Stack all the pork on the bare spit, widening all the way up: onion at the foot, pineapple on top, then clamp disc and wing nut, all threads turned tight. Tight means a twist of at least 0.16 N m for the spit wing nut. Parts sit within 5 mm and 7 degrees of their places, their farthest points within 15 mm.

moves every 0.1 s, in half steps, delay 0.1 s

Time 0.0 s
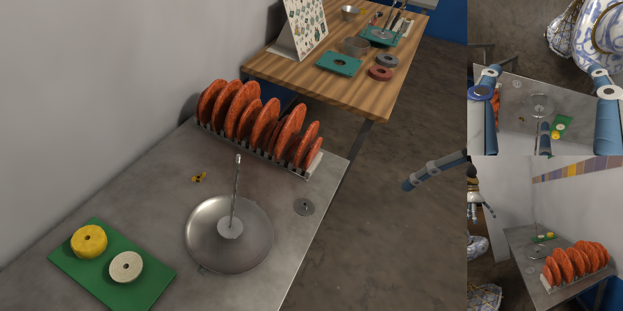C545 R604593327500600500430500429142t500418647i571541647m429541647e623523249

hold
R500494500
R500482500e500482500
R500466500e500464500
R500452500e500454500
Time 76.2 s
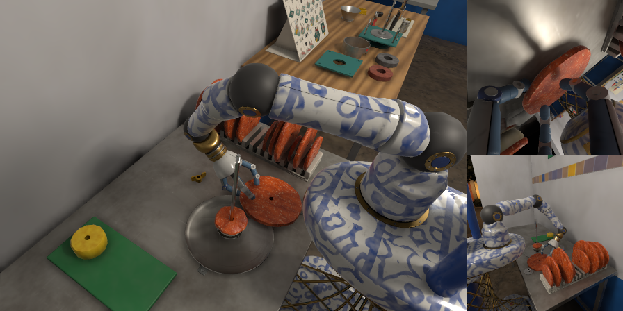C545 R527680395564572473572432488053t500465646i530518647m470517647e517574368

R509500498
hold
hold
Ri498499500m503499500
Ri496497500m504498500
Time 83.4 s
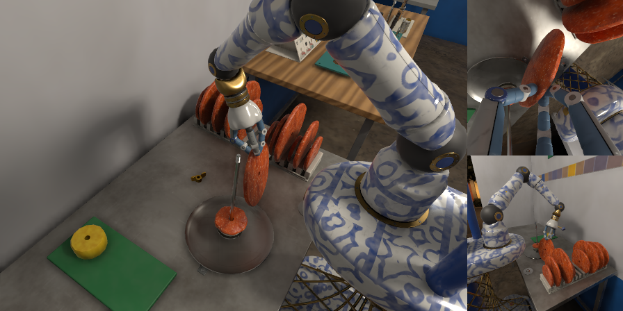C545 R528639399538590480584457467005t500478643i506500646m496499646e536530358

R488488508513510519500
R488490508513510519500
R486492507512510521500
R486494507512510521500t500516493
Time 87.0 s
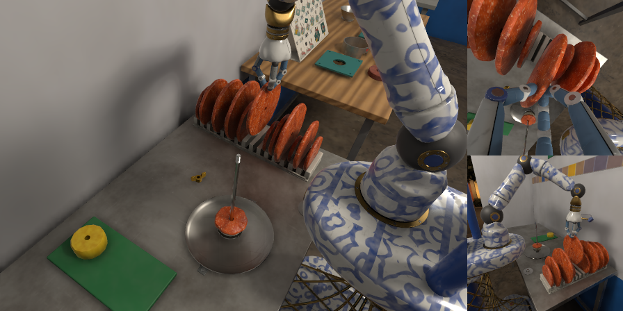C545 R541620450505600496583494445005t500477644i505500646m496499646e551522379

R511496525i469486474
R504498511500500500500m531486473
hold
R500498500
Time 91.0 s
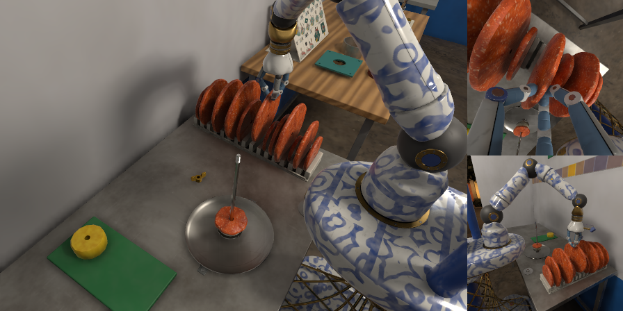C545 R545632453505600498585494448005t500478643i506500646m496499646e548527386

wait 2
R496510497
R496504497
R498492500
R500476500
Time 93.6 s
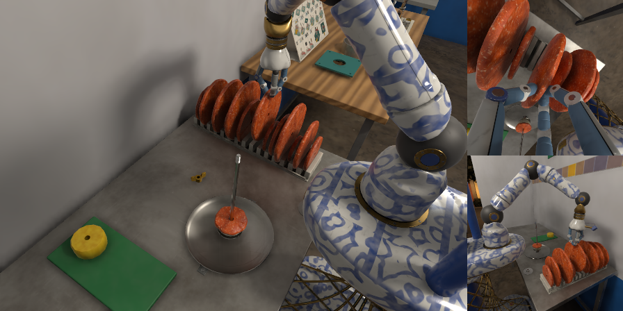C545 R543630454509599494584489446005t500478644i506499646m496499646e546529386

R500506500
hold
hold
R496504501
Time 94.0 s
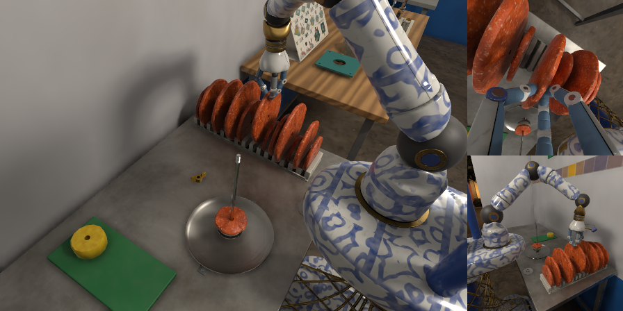C545 R543631454510599494583489446005t500478644i506499646m496499646e546530386

R491504504502500502500
R486504507503500505500
R484504509503500507500
R484502509
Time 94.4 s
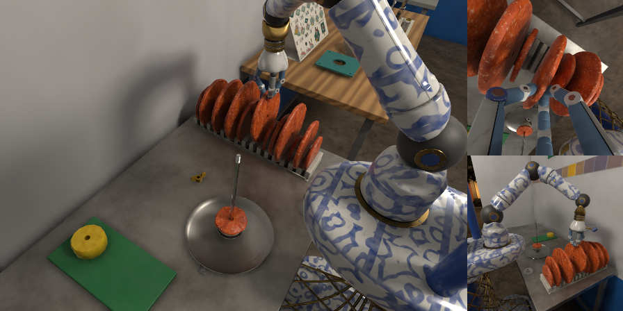C545 R541632455508600496584491446005t500477644i506499646m496499646e546530387

R486500509502500502500
hold
Rt500519491m531485473
R505502497
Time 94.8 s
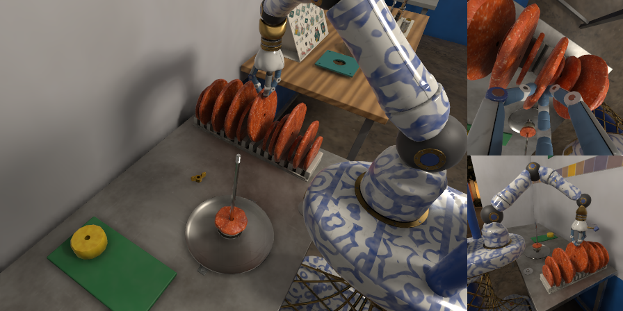C545 R539632457506600496584493446006t500477644i506499646m496499646e545531388

R507506493
R514508491
R519512487
R519514485
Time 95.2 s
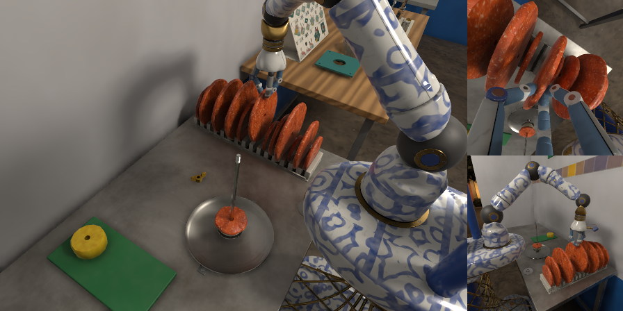C545 R540632456506600497584494446006t500477644i506499646m497499646e546530387

R520516483t500518492i468486474
R517518487
R510518490
hold
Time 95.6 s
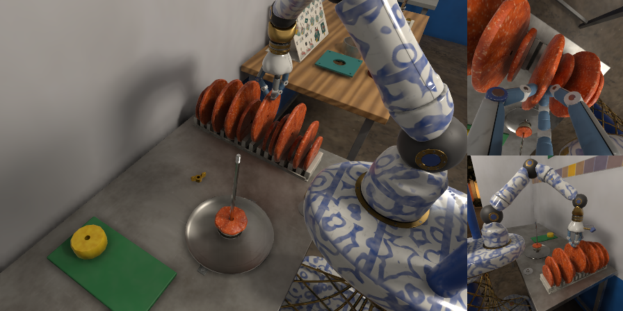C545 R544632453505600498584494446005t500478643i506499646m497499646e548527386

R499516496
R498516498
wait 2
R498510498
R498504498
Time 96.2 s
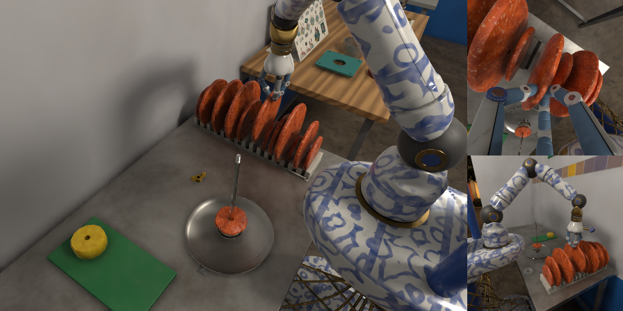C545 R545632453505600497584494446004t500479643i506500647m497500646e548527385

R498492498
R498476498
R500462500
R500456500
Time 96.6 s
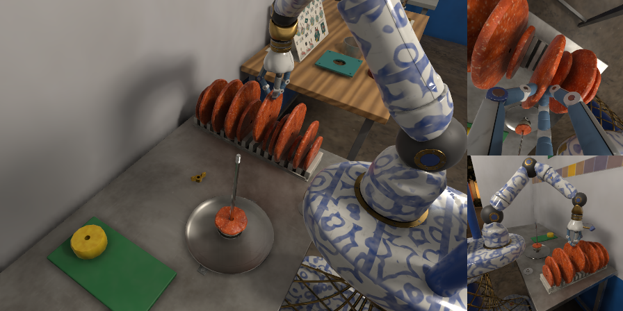C545 R545629452506600497584493446005t500478644i506500647m496499647e549526384

R500456500
R500462500
R502470500
R500478500
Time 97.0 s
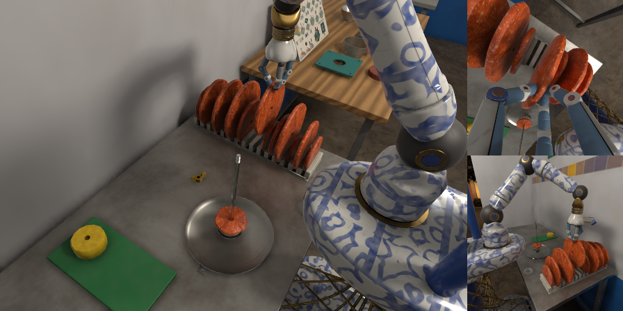C545 R545621452506600497584493446005t500478644i506499647m496499647e551523382

hold
hold
hold
hold
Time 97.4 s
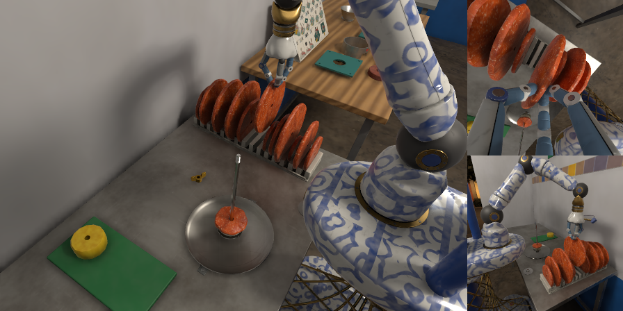C545 R545619452506600497584493446005t500478644i506499647m496499647e552522381

hold
R495504505
R490512510
R488526510498500500500
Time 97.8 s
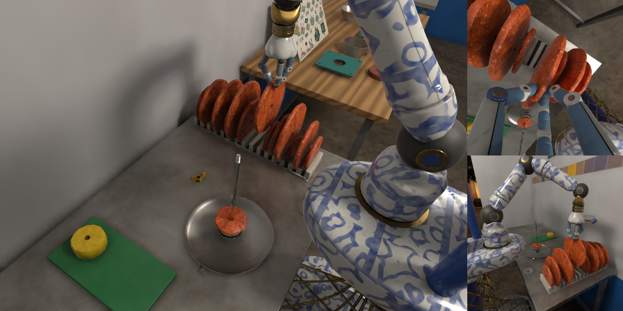C545 R544620453506600496584493446005t500478644i506499647m496499647e551523382

R490538508498500498500
R495540505497500495500
R495536503497500495500
R498528502499500496500
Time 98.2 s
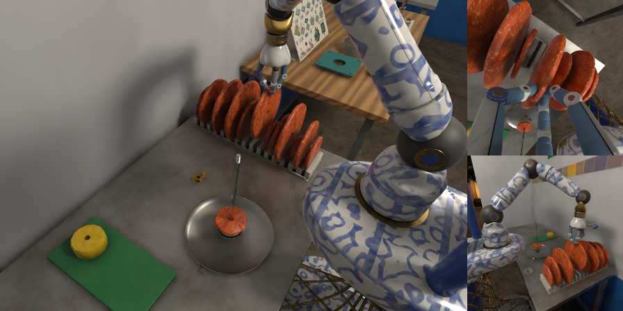C545 R543628454508599494584490446005t500478644i505499647m496499647e547528386

R500520500
R500512498
R500508500500500500500
R500502500
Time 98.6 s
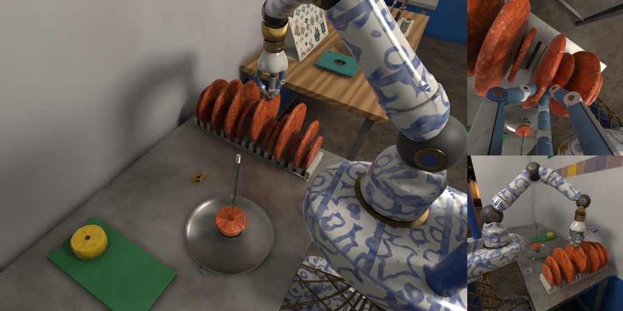C545 R542632455510599494583488446005t500478644i505499647m496499647e545531387

hold
hold
hold
R500500500
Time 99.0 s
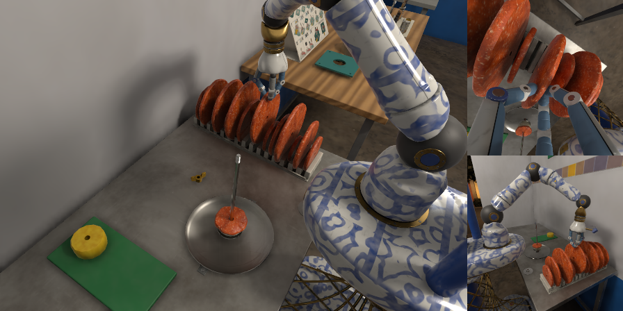C545 R542633455510599494583488446005t500478644i505499647m496499647e545531388

R502504498
R505506497502500502500
R509508496503500507500
R509506494503500507500
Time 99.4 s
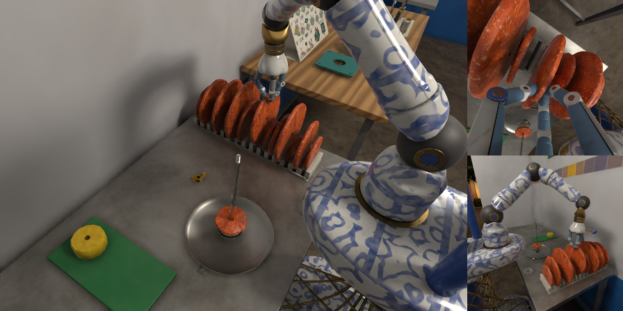C545 R543634454509599494584489446005t500478644i505499647m496499647e545531388

R509502496503500505500
R505500497
hold
hold
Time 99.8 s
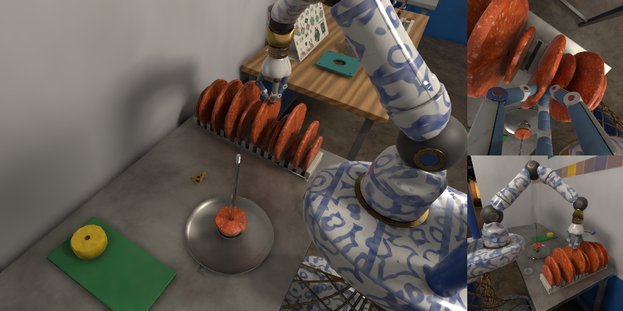C545 R544635453506600496584493446005t500478644i505499647m496499647e547529387

hold
R500502500t500524487i463482463m537482462
R500510500t500526485i461481460m539481459
R500518500
R500524498t500520490i468485472m532484471
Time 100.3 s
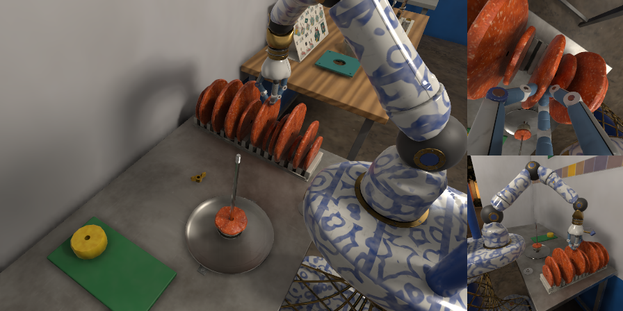C545 R544637454506600496584493446005t500478644i505499647m496499647e546530388

R500520498t500507497i488494492m512494492
R500510500t500499500i501500500m499500500
R500502500t500498500i501500500m499500500
Rt500498500i501500499m499500499
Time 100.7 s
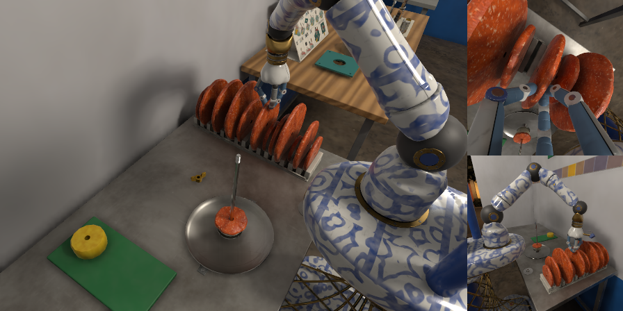C545 R544640453506600496584493446008t500476644i507501647m495500647e545532389

Rt500498500i501500499m499500499
Rt500495500i504503499m496503499
Rt500492502i508507500m492506500
Ri511509500m488509500
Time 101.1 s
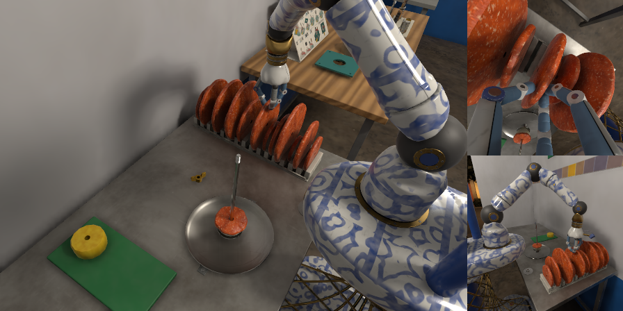C545 R544641453506600496584493446014t500472644i510502646m492502646e545532389

Rt500497502m490508500
Rt500501501i505505500
Rt500503500
Rt500504500
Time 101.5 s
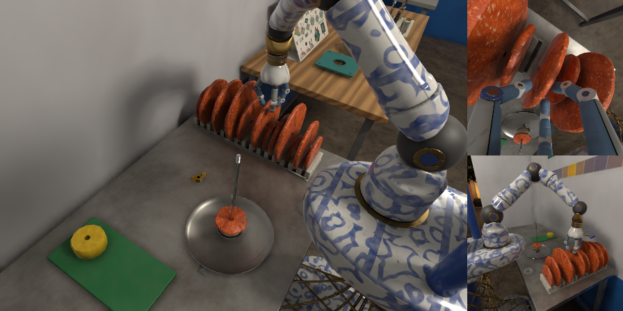C545 R544641453506600496584493446033t500468647i519510647m482510646e545532389

Rt500504500
Rt500505500
Rt500505500
Rt500505500
